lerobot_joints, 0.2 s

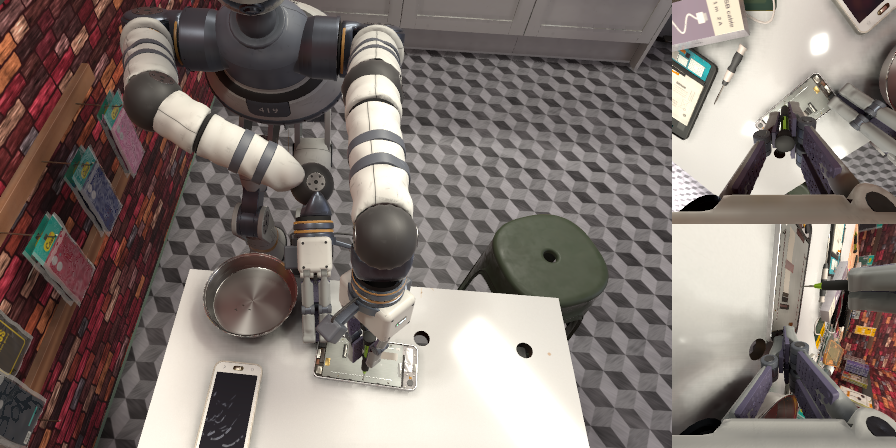R joints 138 -16 65 74 54 64 10, 579 156 23, 82 11 -55, 55 8 83, 0. L joints 149 -3 -17 30 18 -82 130, 630 233 90, 15 0 -99, -69 -72 -11, 10. Torso joints 308. Camera 891 196 745, -59 -3 -81, -8 100 2
{"right_j1.pos": 137.7, "right_j2.pos": -15.7, "right_j3.pos": 65.3, "right_j4.pos": 74.0, "right_j5.pos": 54.0, "right_j6.pos": 64.4, "right_j7.pos": 10.2, "right_grip.pos": 0, "left_j1.pos": 149.5, "left_j2.pos": -3.1, "left_j3.pos": -17.5, "left_j4.pos": 30.1, "left_j5.pos": 17.6, "left_j6.pos": -81.6, "left_j7.pos": 129.7, "left_grip.pos": 9, "t1.pos": 307.8}

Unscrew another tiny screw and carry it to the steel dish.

{"right_j1.pos": 137.4, "right_j2.pos": -15.8, "right_j3.pos": 65.2, "right_j4.pos": 73.6, "right_j5.pos": 54.4, "right_j6.pos": 64.2, "right_j7.pos": 9.7, "right_grip.pos": 0, "left_j1.pos": 149.9, "left_j2.pos": -2.3, "left_j3.pos": -13.6, "left_j4.pos": 30.5, "left_j5.pos": 13.7, "left_j6.pos": -80.8, "left_j7.pos": 101.5, "left_grip.pos": 0, "t1.pos": 307.7}
